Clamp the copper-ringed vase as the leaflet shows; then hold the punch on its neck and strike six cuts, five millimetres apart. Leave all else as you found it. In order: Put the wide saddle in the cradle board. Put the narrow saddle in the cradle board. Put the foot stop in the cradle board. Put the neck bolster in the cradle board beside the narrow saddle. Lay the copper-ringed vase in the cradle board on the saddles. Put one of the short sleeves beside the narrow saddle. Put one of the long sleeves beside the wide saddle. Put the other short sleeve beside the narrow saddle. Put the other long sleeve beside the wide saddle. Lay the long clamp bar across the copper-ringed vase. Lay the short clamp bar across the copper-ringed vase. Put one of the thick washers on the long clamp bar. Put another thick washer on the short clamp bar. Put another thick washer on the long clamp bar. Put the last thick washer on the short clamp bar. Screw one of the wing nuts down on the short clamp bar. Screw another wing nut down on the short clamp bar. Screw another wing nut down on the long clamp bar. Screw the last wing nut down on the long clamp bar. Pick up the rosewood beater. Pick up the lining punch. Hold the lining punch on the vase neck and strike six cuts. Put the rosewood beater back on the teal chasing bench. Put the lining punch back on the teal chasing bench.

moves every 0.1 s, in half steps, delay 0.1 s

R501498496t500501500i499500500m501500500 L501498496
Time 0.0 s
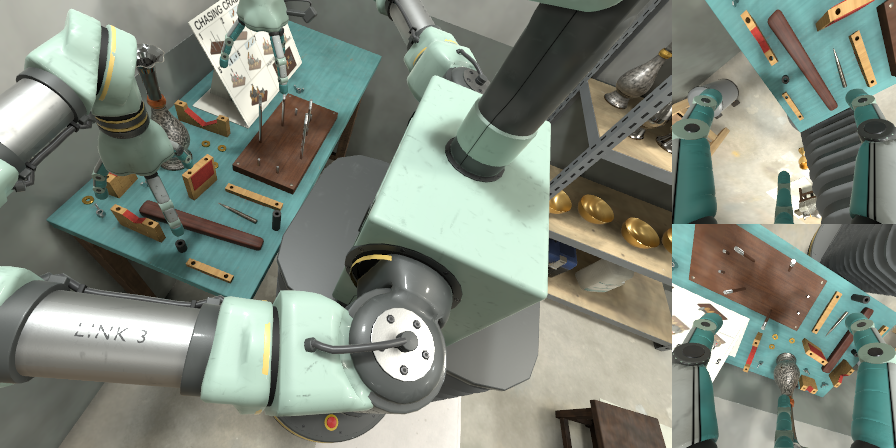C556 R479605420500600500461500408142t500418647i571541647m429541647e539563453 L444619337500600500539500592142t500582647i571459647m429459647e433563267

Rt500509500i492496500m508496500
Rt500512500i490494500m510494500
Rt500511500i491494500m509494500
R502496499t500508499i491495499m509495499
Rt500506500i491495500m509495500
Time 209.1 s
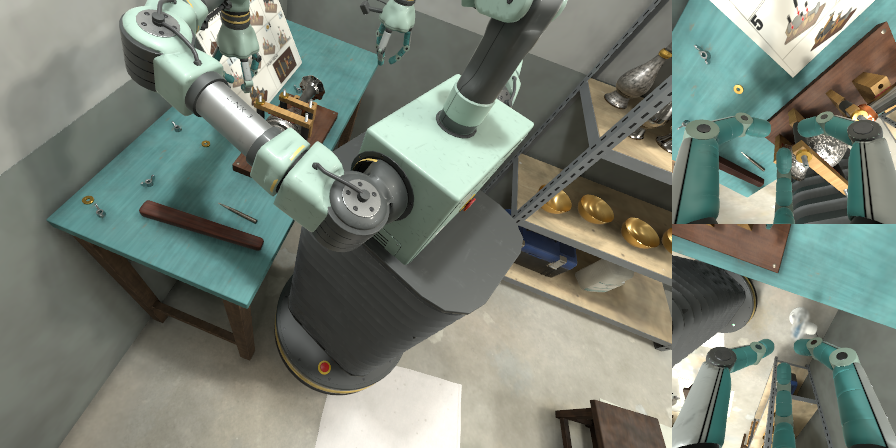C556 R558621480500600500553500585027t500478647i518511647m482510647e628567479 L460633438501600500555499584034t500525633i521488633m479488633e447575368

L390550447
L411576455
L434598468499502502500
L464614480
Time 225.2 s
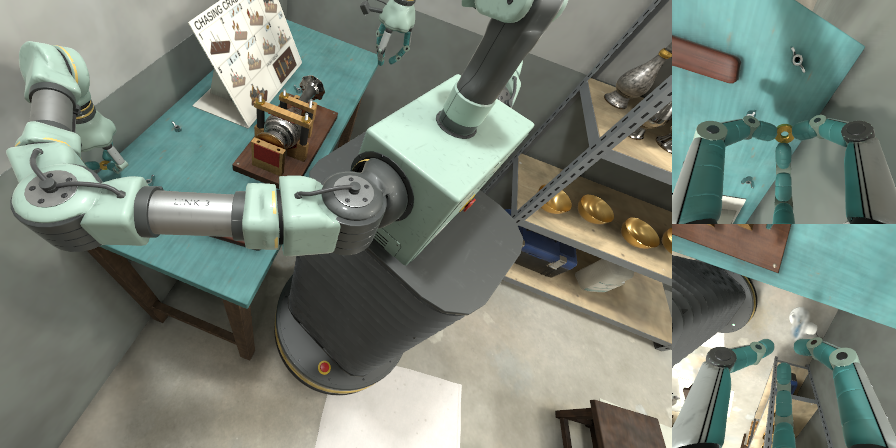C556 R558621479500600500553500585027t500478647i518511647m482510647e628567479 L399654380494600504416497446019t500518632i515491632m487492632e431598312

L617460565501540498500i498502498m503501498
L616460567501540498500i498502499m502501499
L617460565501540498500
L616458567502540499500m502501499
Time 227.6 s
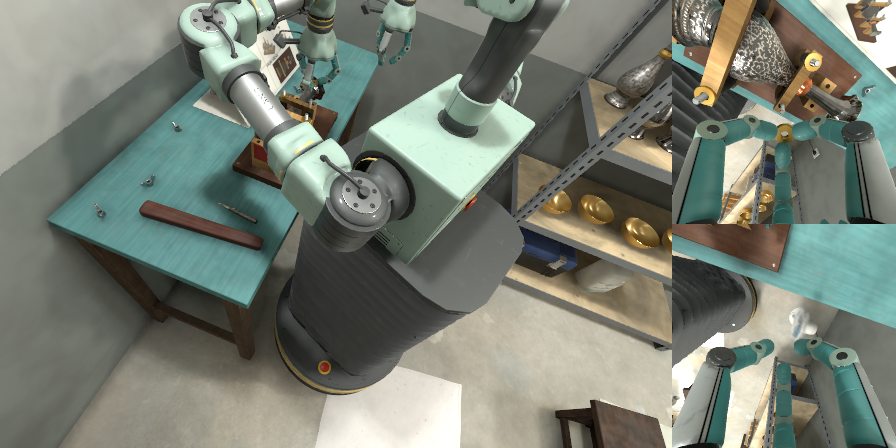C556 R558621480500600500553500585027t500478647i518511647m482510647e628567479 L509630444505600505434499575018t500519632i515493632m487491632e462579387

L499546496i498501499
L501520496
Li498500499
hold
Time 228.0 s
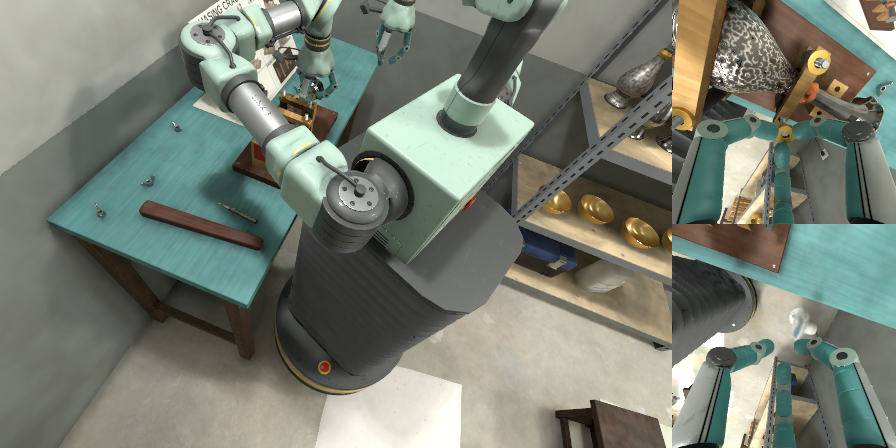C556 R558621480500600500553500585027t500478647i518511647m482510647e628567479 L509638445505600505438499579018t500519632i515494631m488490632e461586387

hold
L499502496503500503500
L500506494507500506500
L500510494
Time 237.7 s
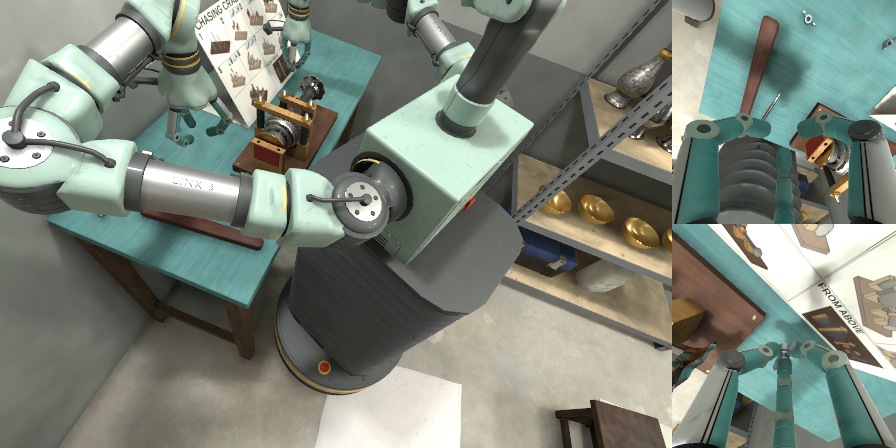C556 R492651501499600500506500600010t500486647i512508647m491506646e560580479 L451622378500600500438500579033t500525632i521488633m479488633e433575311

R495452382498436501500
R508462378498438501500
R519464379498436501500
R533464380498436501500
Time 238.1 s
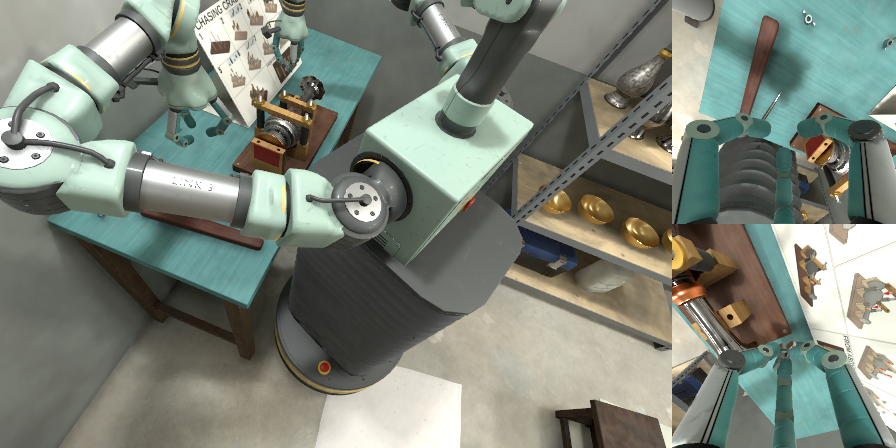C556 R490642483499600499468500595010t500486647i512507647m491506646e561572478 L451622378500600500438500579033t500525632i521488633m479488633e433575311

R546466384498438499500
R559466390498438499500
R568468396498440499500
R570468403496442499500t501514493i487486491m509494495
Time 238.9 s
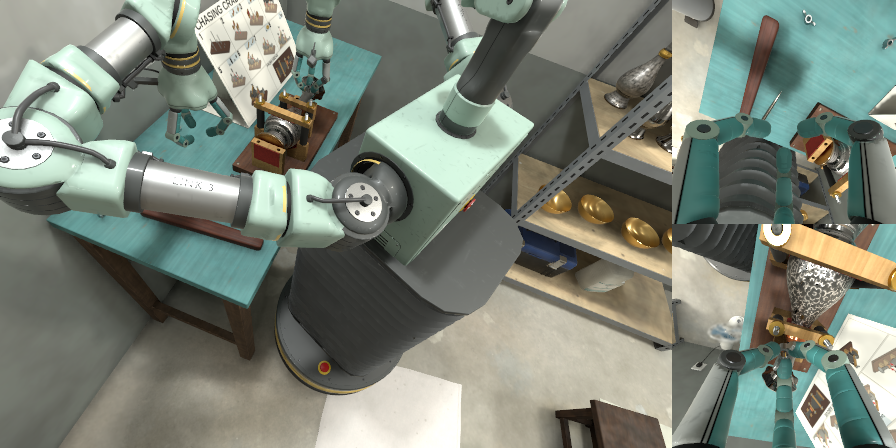C556 R507632448499600497415501553010t500486647i512507647m491506646e570562478 L451622378500600500438500579033t500525632i521488633m479488633e433575311

R508508492
R502502499500498500500
hold
Rt501514493m508495496
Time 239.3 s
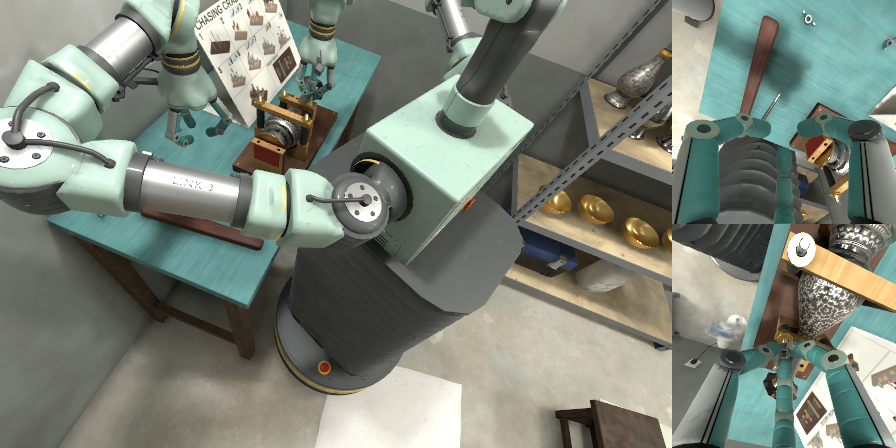C556 R509634445500600497412502548010t500486647i512507647m491506646e571563479 L451622378500600500438500579033t500525632i521488633m479488633e433575311

R502498501498500499500
R502502501497500497500
R499508502493500494500
R499512502494500492500
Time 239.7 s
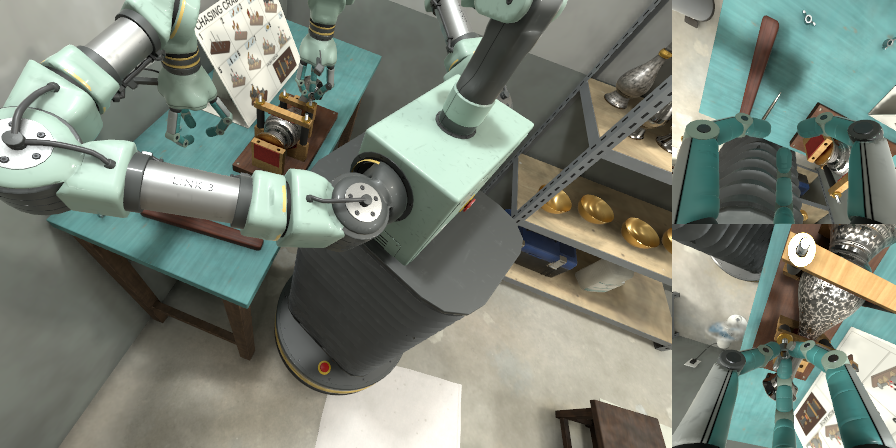C556 R508634445500600496412502548010t500486647i512507647m490506647e570563479 L451622378500600500438500579033t500525632i521488633m479488633e433575311

R499512502
R500512500497500495500
R502512499
R502514499
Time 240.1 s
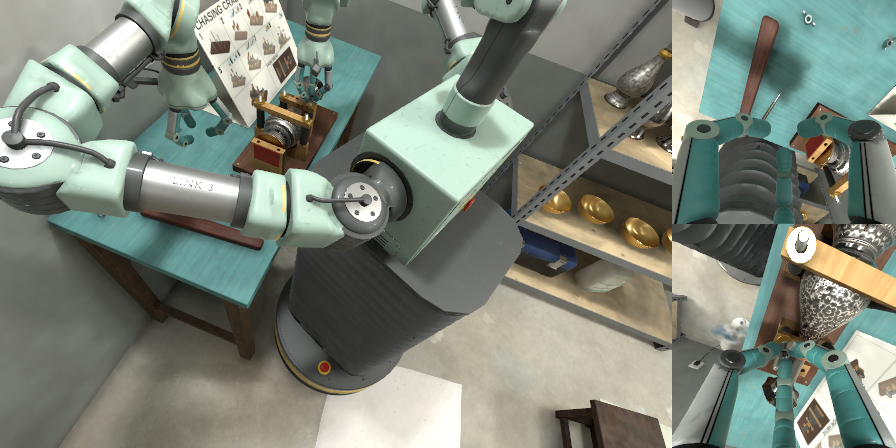C556 R508637445504600493412507547010t500486647i512507647m490506647e569565479 L451622378500600500438500579033t500525632i521488633m479488633e433575311

R502516499t501514493i487486490m507495496
R502512499t501514493
Rt501514493
Rt501514492m506495496
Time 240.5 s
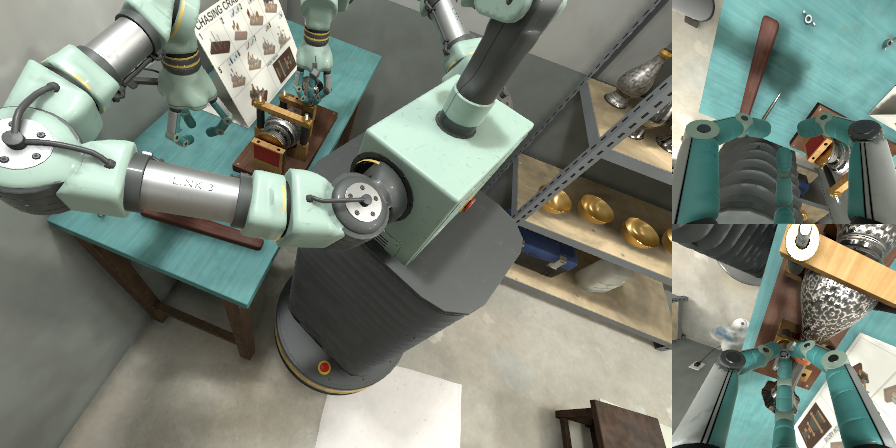C556 R508639445505600493412508547010t500486647i512507647m490506647e568567479 L451622378500600500438500579033t500525632i521488633m479488633e433575311

Rt501514492
Rt501514492
R502500501500506500500t501516492i485485489m509494495
R502500499503528503500t501517491i484484488m510493494
R502500499505558504500t501518491m511493494
R503500497507594504500t501518491
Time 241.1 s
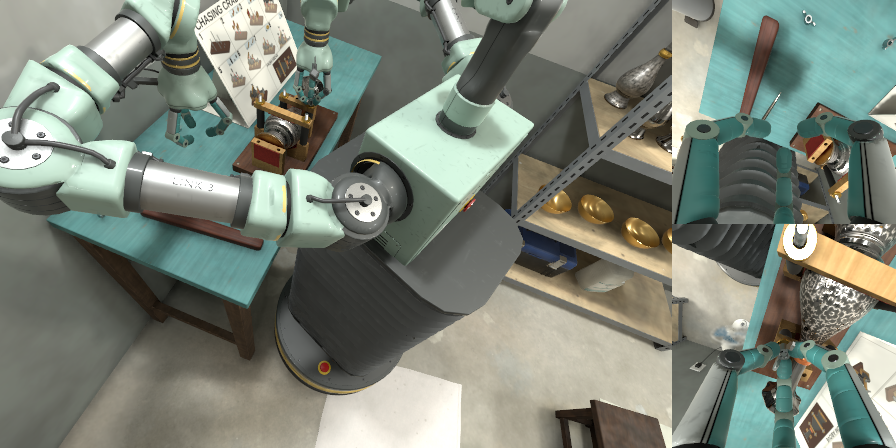C556 R508639445504600493414507551010t500486647i512506647m491506646e568567479 L451622378500600500438500579033t500525632i521488633m479488633e433575311

R503500497506622502500t501518491i483484488m510492494
R503500497506638500500t501518491
R501500496506646500500t501518491
R499500496507646498500t502518491
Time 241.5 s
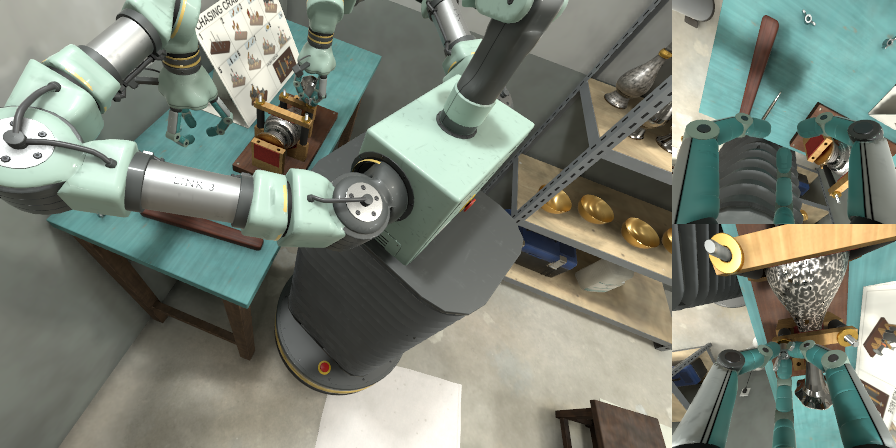C556 R508639445500600496459504591010t500486647i512506647m491506646e570568480 L451622378500600500438500579033t500525632i521488633m479488633e433575311

R499500496507646498500t502518491
R499500498505646497500t502518491m510492494
R499500498502646499500t502518491
R498500499500648500500t502517491
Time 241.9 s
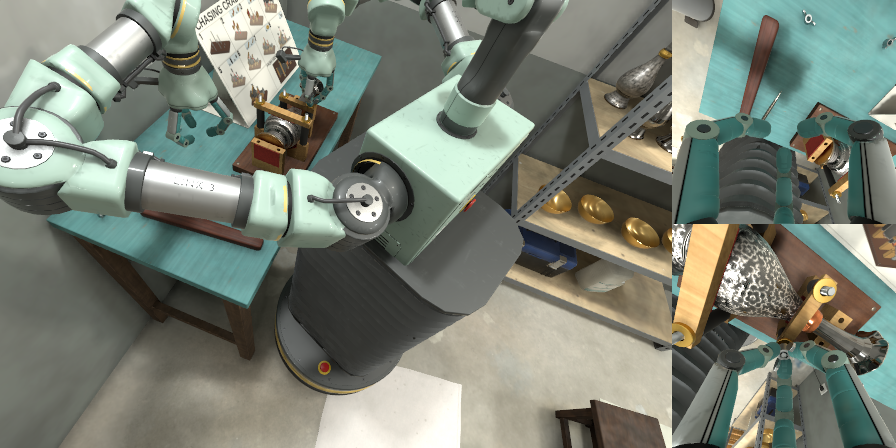C556 R509639444500600500541500591010t500487647i512507647m490506647e568570480 L451622378500600500438500579033t500525632i521488633m479488633e433575311

R498500499500648500500t502517491
R499502502500648500500t502517491i483483487
R499502502502646501500t502517491
R499502502502646501500t502517491
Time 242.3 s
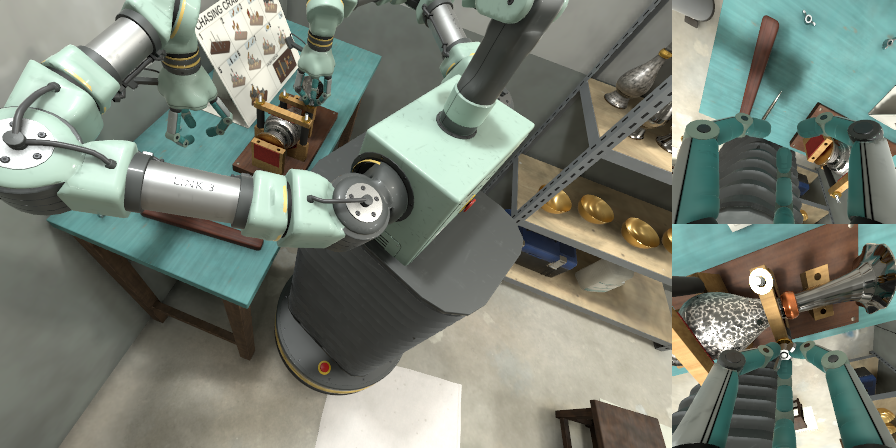C556 R508639444500600500595500530010t500487647i512507647m490507647e568573481 L451622378500600500438500579033t500525632i521488633m479488633e433575311

R499500502502646501500t502517491
R501502502499648502500t502517491m509491494
R501502502499648502500t502517491
R501502502499648502500t502517491
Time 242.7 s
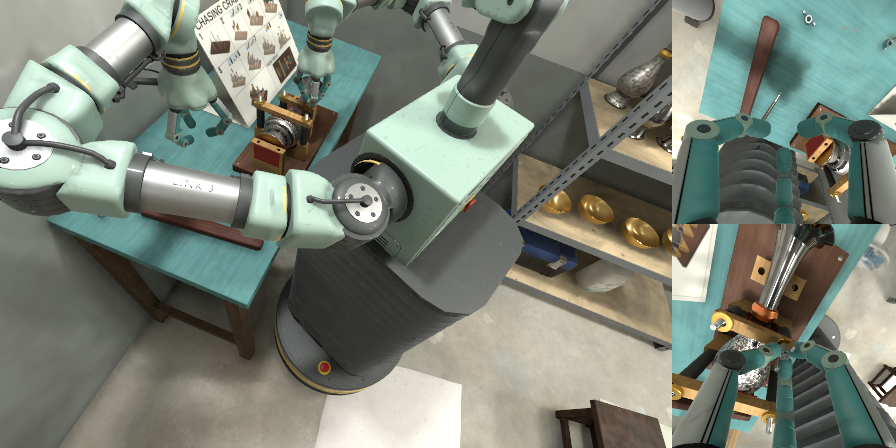C556 R508639444500600500586500449010t500487647i512507647m490507647e567577482 L451622378500600500438500579033t500525632i521488633m479488633e433575311

R503502503500646500500t502517491
R503502503500646500500t502517491
R503500503500646500500t502517491
R504502501500648500500t502517491
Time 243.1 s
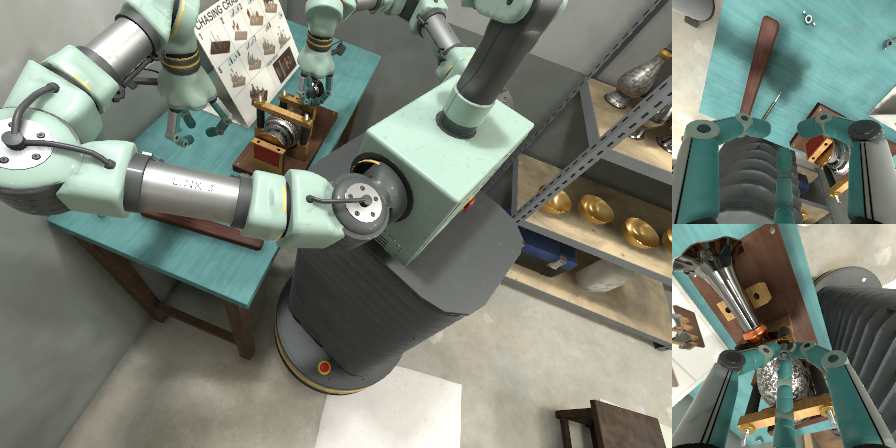C556 R508639444500600500519500402010t500487647i512507647m490507647e567582483 L451622378500600500438500579033t500525632i521488633m479488633e433575311

R504502501500648500500t502517491
R504502501500648500500t502517491
R504502499500646500500t502517491
R504502499500646500500t502517491
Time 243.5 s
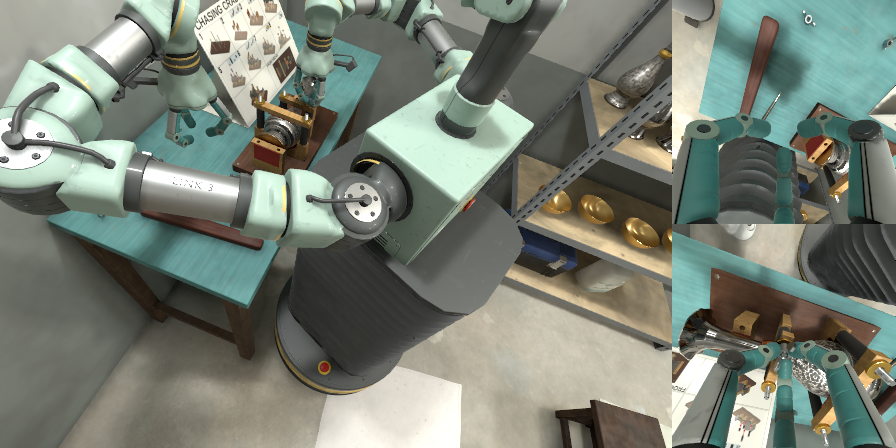C556 R508639445500600501439500421010t500487647i512507647m490507647e566588483 L451622378500600500438500579033t500525632i521488633m479488633e433575311

R504502499499638502500t502517491
R504502499499600502500t502517491
R505500497500556500500t502517491
Rt502517491i484483487
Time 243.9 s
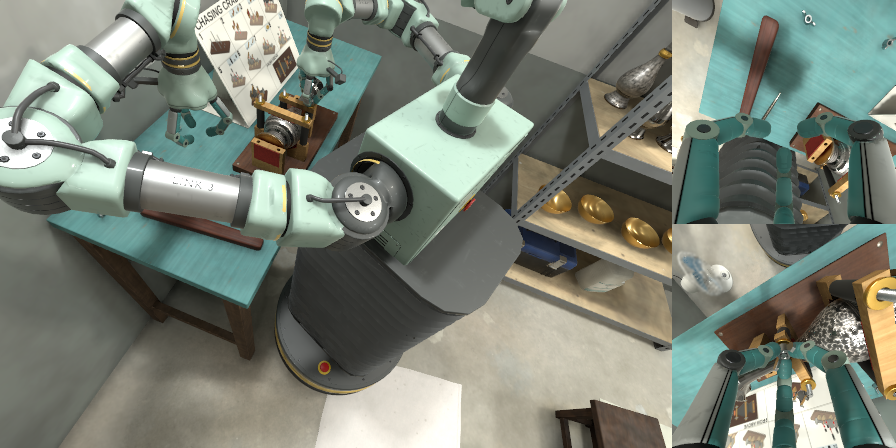C556 R508639445500600501401500486010t500487647i512507647m490507647e565594483 L451622378500600500438500579033t500525632i521488633m479488633e433575311

Rt502517491
Rt502517491
Rt501513494i486489491m507494496
R503496497t500504498i496495498m502498499
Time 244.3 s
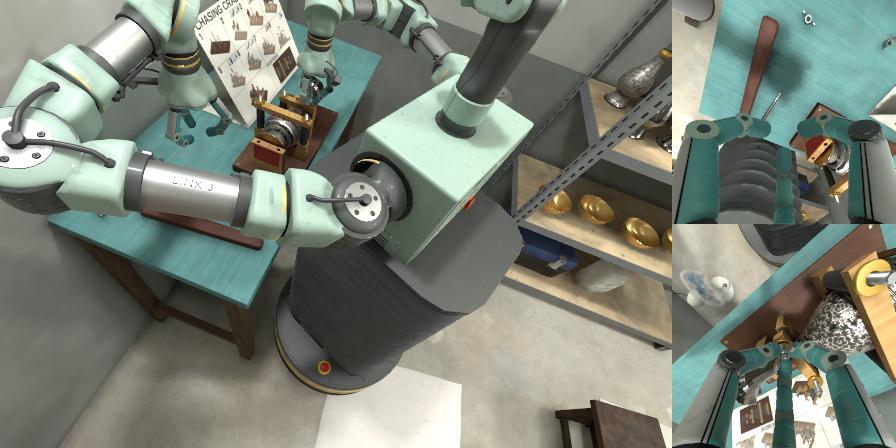C556 R508639445500600501400500495010t500487647i511507647m490507647e565594483 L451622378500600500438500579033t500525632i521488633m479488633e433575311

R503488497t500499500i501500500m499500500
R502470499t500498500i502500500m498501500
R502456499500498500500t500497499i503501499m498501499
R502460499499486502500t500496499i504501499m497502499
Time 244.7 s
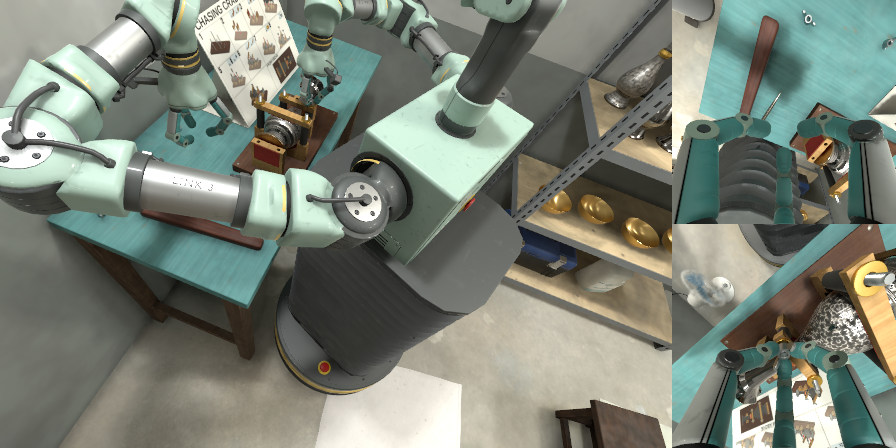C556 R508638445500600501400500495014t500485647i512509647m488508647e565593483 L451622378500600500438500579033t500525632i521488633m479488633e433575311

R502476499500468500500t500493500i508503500m493504500
R502492499500428500500t500495500i505502500m494503500
R502496501500390500500
R504498501500362500500
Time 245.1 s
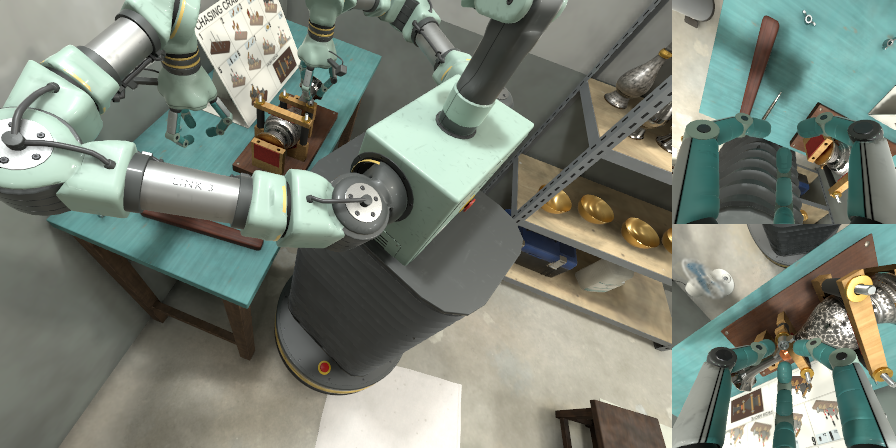C556 R508633444500600501402500478026t500479647i518511647m483511647e565589483 L451622378500600500438500579033t500525632i521488633m479488633e433575311

R504498501500352500500m499500500
R504498499500350500500
R502498499500350500500
R502498499500350500500
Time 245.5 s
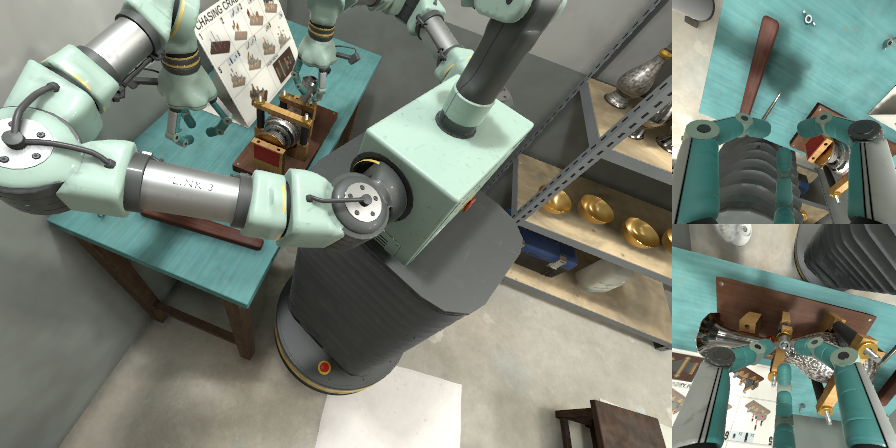C556 R508634445500600500449500414028t500478646i519511646m481511647e566583483 L451622378500600500438500579033t500525632i521488633m479488633e433575311

R502498499501350498500
R502496499501350498500
R502496499500350500500
R502496499500348500500
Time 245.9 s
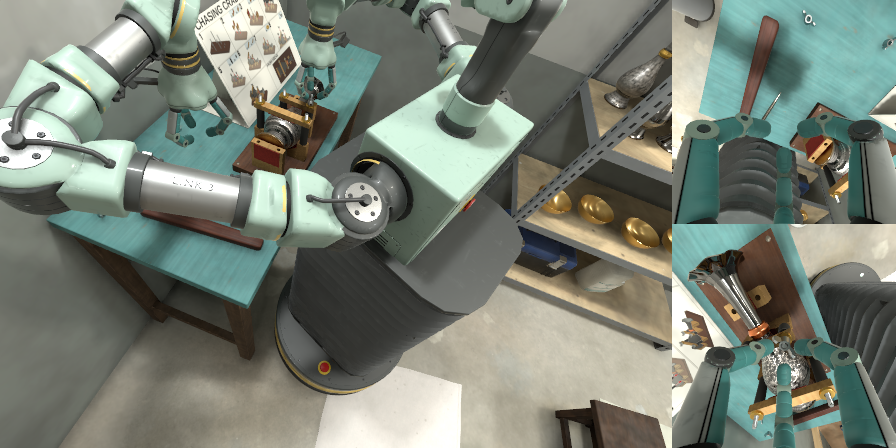C556 R508634444500600500533500406028t500478646i519511646m481511647e567577482 L451622378500600500438500579033t500525632i521488633m479488633e433575311

R502498501500348500500
R502498501500348500500
R502498501500350500500
R502498499500350500500
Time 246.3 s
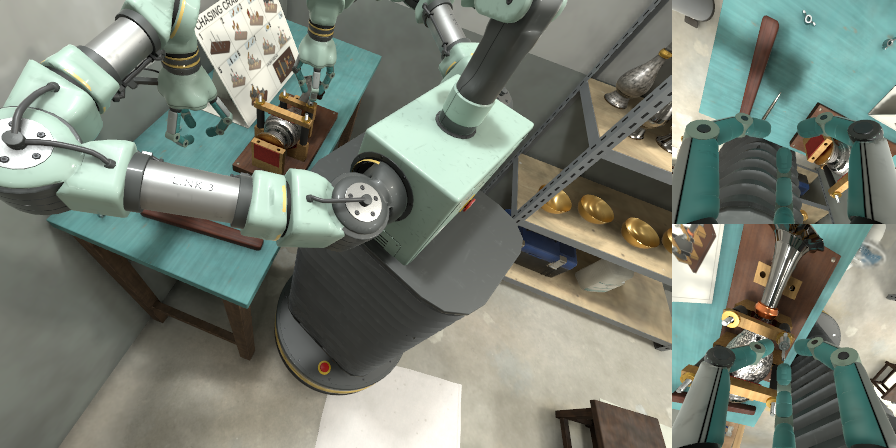C556 R508633445500600501594500466028t500478646i519511646m481511647e568572481 L451622378500600500438500579033t500525632i521488633m479488633e433575311

R502498499500350500500
R502498499500350500500
R504496499500350500500
R504496499500348500500
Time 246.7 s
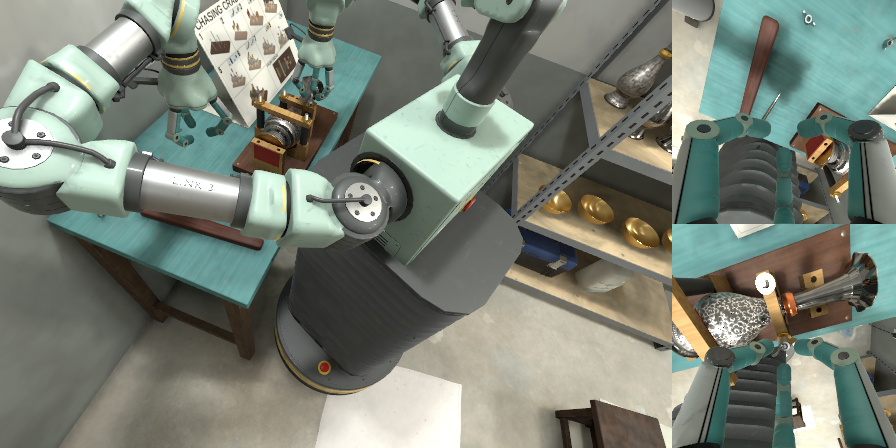C556 R508634444500600500586500550028t500478646i519511646m481511647e568569480 L451622378500600500438500579033t500525632i521488633m479488633e433575311

R504498499500348500500
R502498501500348500500
R502498501500350500500
R502498501500350500500
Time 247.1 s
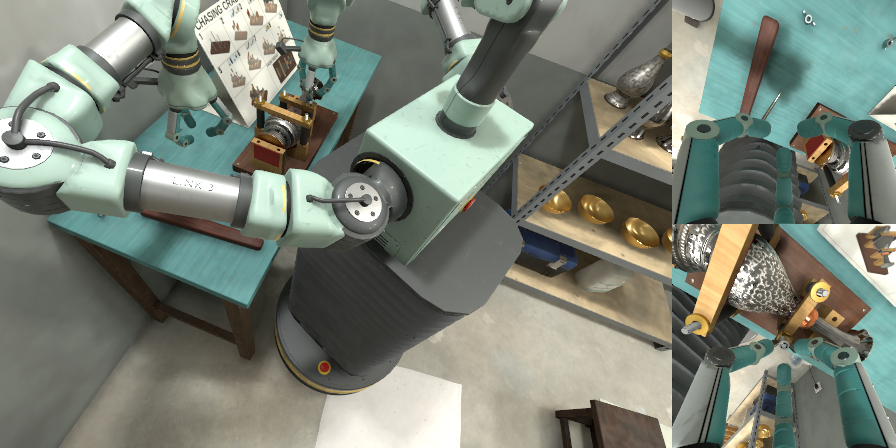C556 R508633444500600500516500599028t500478646i519511646m481511647e569565479 L451622378500600500438500579033t500525632i521488633m479488633e433575311

R502498499500358500500
R502498499500398500500
R502498499500444500500
hold
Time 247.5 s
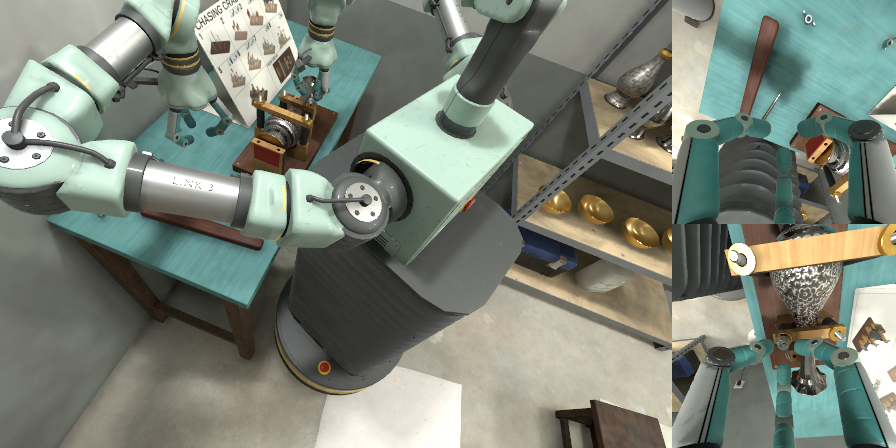C556 R508633444500600500440500580028t500478646i519511646m481511647e569563478 L451622378500600500438500579033t500525632i521488633m479488633e433575311

R502498501500496500500
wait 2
R502496499
hold
R502504499500514500500
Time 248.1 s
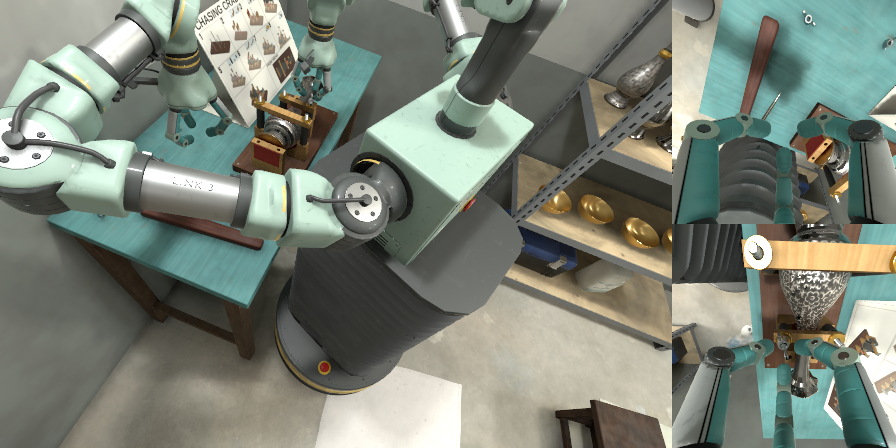C556 R508634445500600500433500575028t500478646i519511646m481511647e569563478 L451622378500600500438500579033t500525632i521488633m479488633e433575311

R502516499500538500500
R502528499500548500500
R502536499
R502530499500516500500t500505500i496497500m504497500
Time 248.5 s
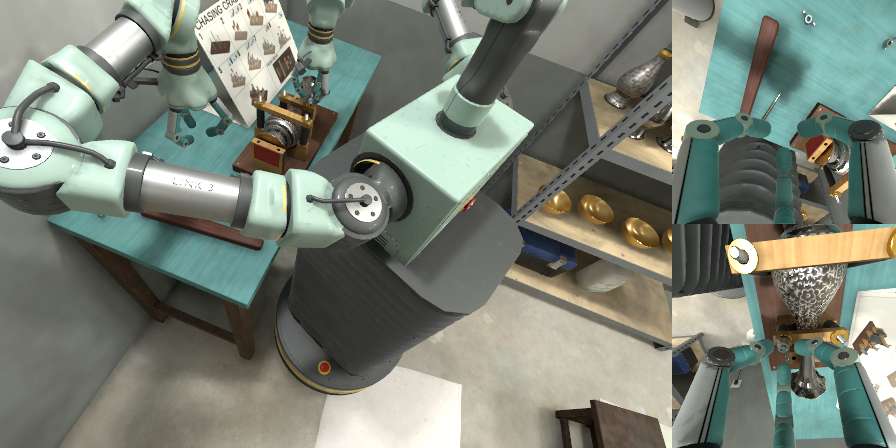C556 R508636444500600500446500584028t500478646i519511646m481511647e568565479 L451622378500600500438500579033t500525632i521488633m479488633e433575311

R502518499
R502506499500502500500t500505500m505498500
Rt500499500i496497500m505498500
R502498501500514500500i496498500m505498500
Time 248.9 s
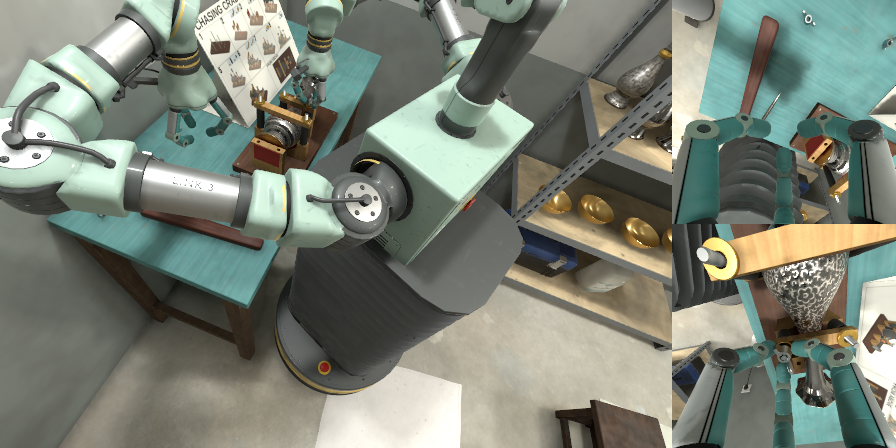C556 R508640444500600500452500588020t500482647i515509647m484509647e568567479 L451622378500600500438500579033t500525632i521488633m479488633e433575311

R502498501500534500500i496498500m501500500
R502498501500564500500t500501500i499500500m502499499
R502498499501596502500t500506498i493496496m508496496
R501498498501622502500t500512495i486493492m515492492
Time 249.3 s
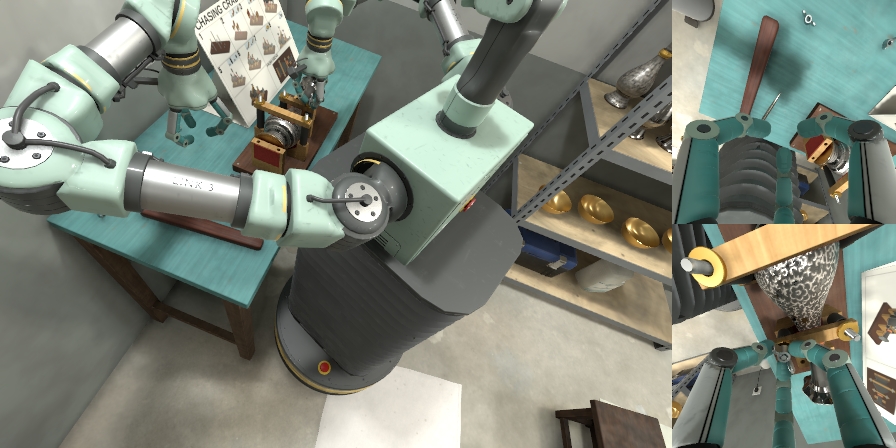C556 R508640444501600500467500594018t500480647i513507647m486508647e568568479 L451622378500600500438500579033t500525632i521488633m479488633e433575311

R501498498501636502500t500515493i482490489m519490489
R501498498500640500500
R501498498500640500500m517491489
R500498500500640500500
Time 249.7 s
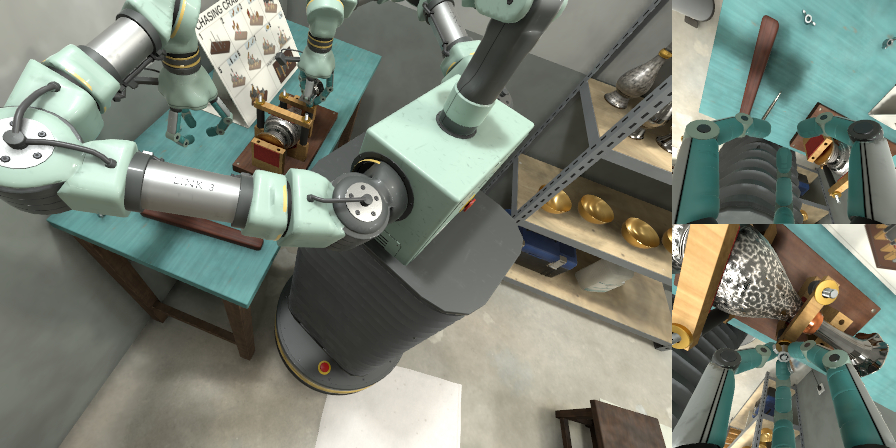C556 R508640444500600501539499592011t500486645i512507646m489505646e568571480 L451622378500600500438500579033t500525632i521488633m479488633e433575311

R500498500499640502500
R500498500499640502500t500510495m516492490
R500498500499640502500
R500498500500642500500
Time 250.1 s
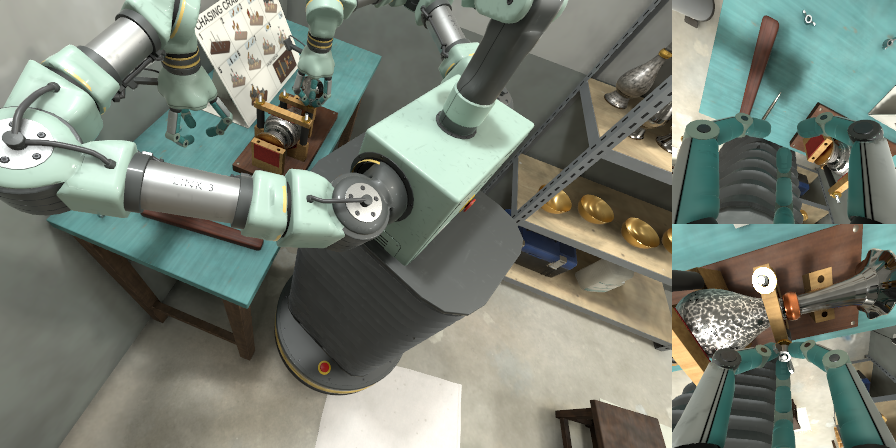C556 R508640444500600500594500535011t500486645i512507646m489505646e568575481 L451622378500600500438500579033t500525632i521488633m479488633e433575311

R500498500500642500500
R500498500502642501500
R502498501502640501500
R502498501500640500500e495540505
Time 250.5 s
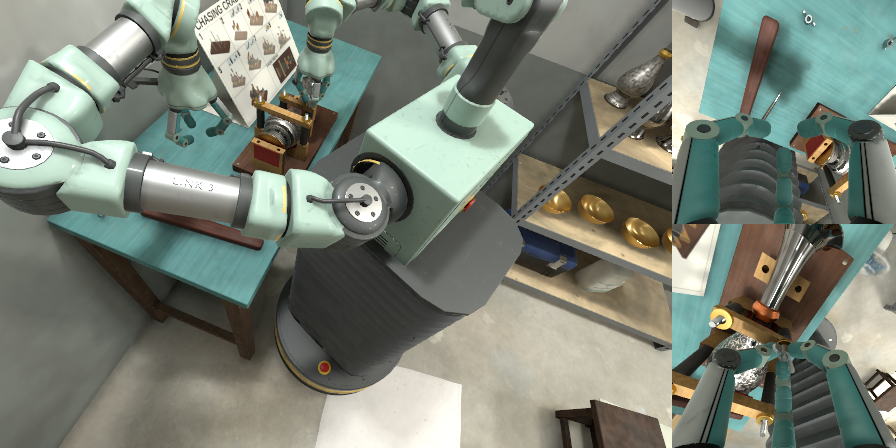C556 R508640444500600500590500456011t500486645i512507646m489505646e567579482 L451622378500600500438500579033t500525632i521488633m479488633e433575311

R502498501499640502500
R501498502499640502500t500508496i485491491m513494492
R504498501502640501500t500506497i488493493m510495494
R504498501500640500500i487492493m511494494
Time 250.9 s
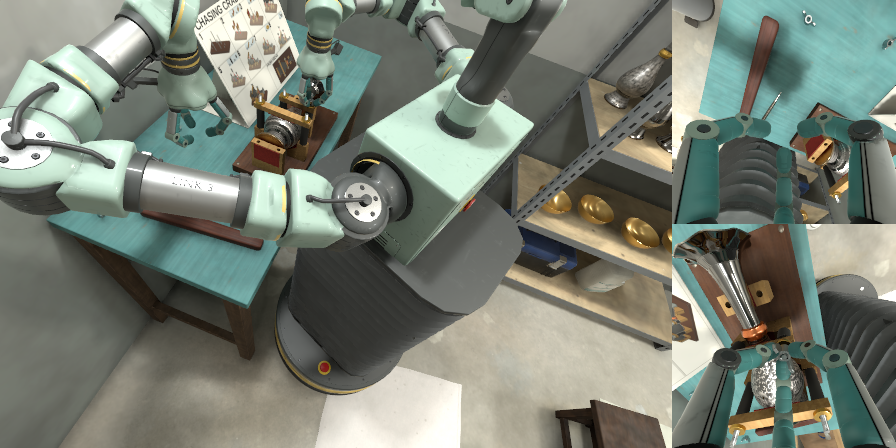C556 R508640444500600500529500404011t500486645i512507646m489505646e566585483 L451622378500600500438500579033t500525632i521488633m479488633e433575311

R504498501500640500500t500508496i485491491m513493492
R504498501500640500500t500507496i487492492m512495493
R504498499500640500500t500506497i488493493m511495494
R504498499500642500500t500508496i486492491m512494493
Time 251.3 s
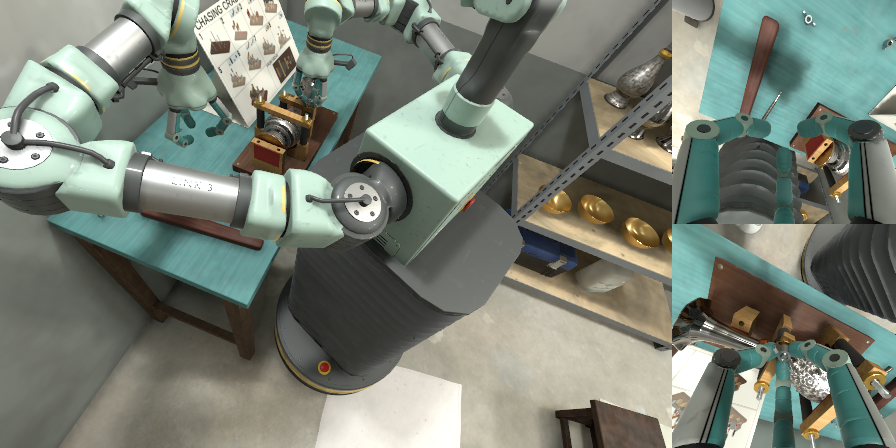C556 R508640444500600500451500413011t500485645i512507646m489505646e566591483 L451622378500600500438500579033t500525632i521488633m479488633e433575311

R504498499499642502500t500506497i488493493m511495494
R504498499500616500500t500508496i486492492m512494493
R505498497500572500500t500509496i484491491m514493492
Rt500511495i483490490m516493491
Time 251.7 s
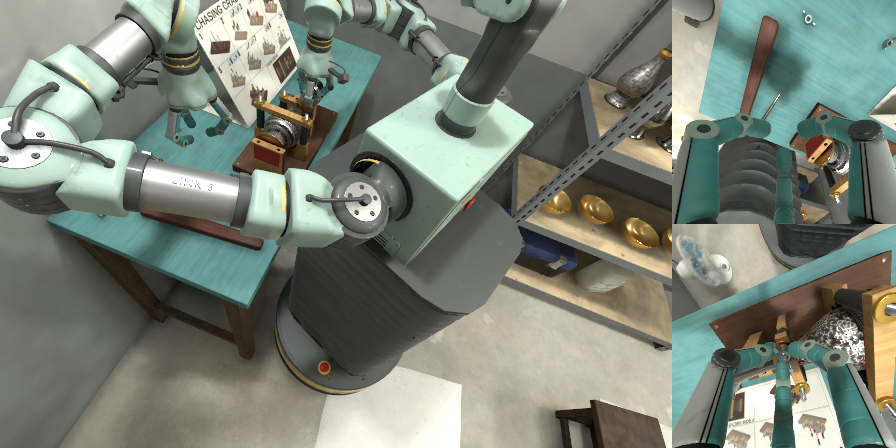C556 R508640445500600500403500475011t500485645i512507646m489505646e565597483 L451622378500600500438500579033t500525632i521488633m479488633e433575311

R503496497
Rt500510495
hold
R503494497t500505498i491495496m508496496
R503488497t500501500i499500500m501500500
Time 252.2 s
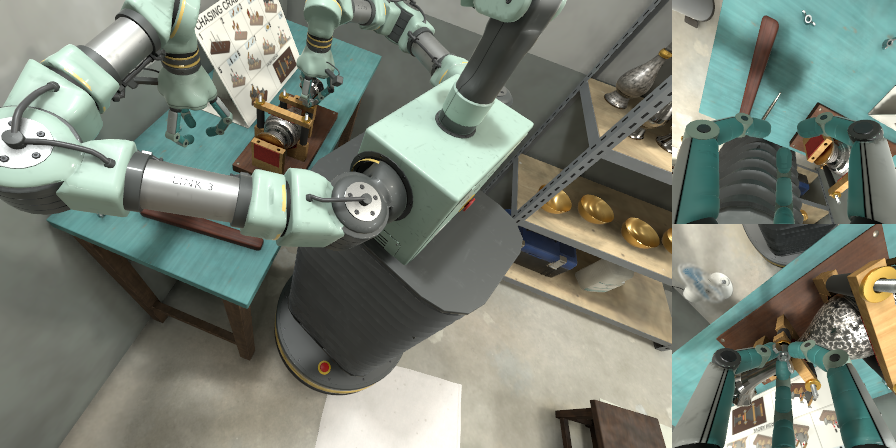C556 R508640445500600500401500489011t500486645i512507646m489505646e564598483 L451622378500600500438500579033t500525632i521488633m479488633e433575311

R503476497t500499500i501501500m499501500
R503458497t500497499i502501499m498501499
R503454497502492501500t500496499i503501499m497502499
R501468496500480500500i504502500
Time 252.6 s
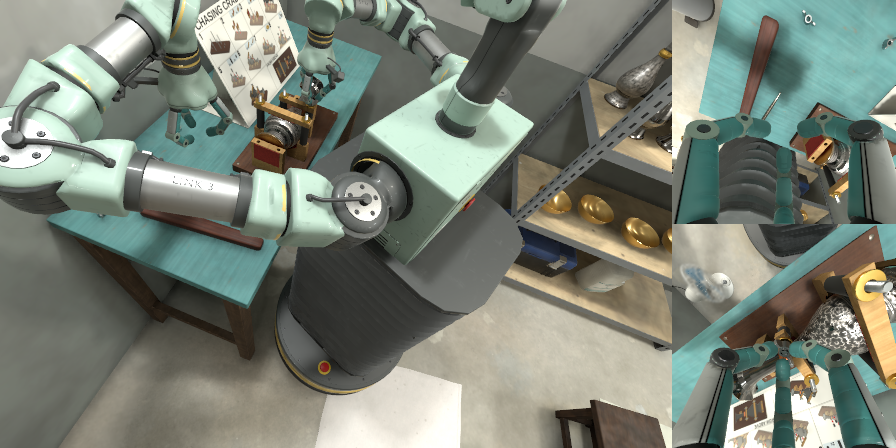C556 R508636445500600500401500488016t500483645i514508646m487506646e564596483 L451622378500600500438500579033t500525632i521488633m479488633e433575311

R501486498500448500500t500498501i504502501m495503501
R500496500500408500500t500498502m496503501
R502498501500374500500i502501500
R504496501500356500500t500498501m498502500
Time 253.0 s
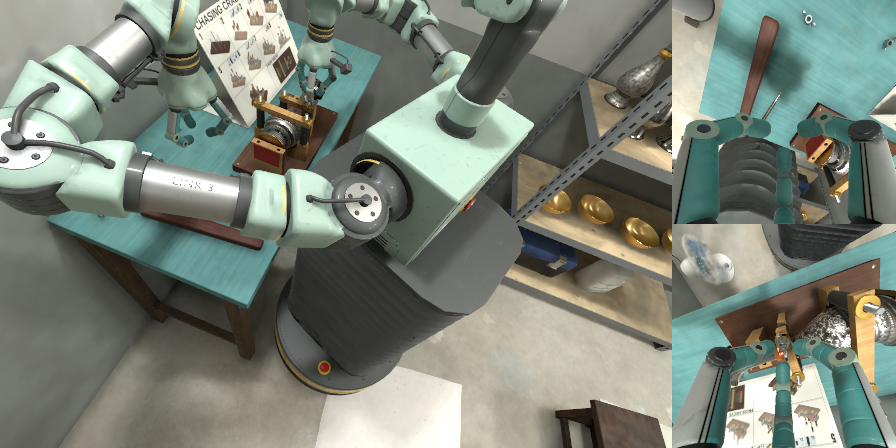C556 R508634444500600500410500456024t500480646i518510647m482509646e564591483 L451622378500600500438500579033t500525632i521488633m479488633e433575311

R504496499500350500500i501501500
R504496499500350500500
R502498499500350500500
R502498501500350500500
